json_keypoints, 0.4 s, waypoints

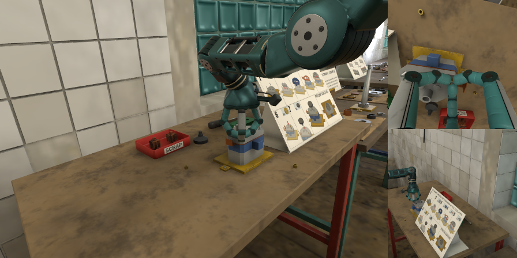R 538 -84 87, 1 1 -100, 23 97 1, 6, tips 0 -12 135, 9 5 135, -10 6 135. Base. Camera 100 351 346, 79 -51 -34, -56 -82 -8
{"arm": {"points": [537.3, -85.3, 207.4, 535.4, -96.9, 87.3, 541.2, -71.9, 87.5], "thumb": [0.0, -11.7, 135.1], "index": [9.2, 5.3, 135.1], "middle": [-9.6, 5.5, 135.2]}, "base": [0.0, 0.0, 0.000]}

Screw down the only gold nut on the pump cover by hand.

{"arm": {"points": [538.2, -84.6, 208.4, 530.5, -91.0, 88.4, 546.0, -78.5, 88.4], "thumb": [0.0, -11.2, 134.3], "index": [7.7, 4.3, 133.7], "middle": [-8.1, 4.5, 133.8]}, "base": [-0.2, 0.0, 0.000]}
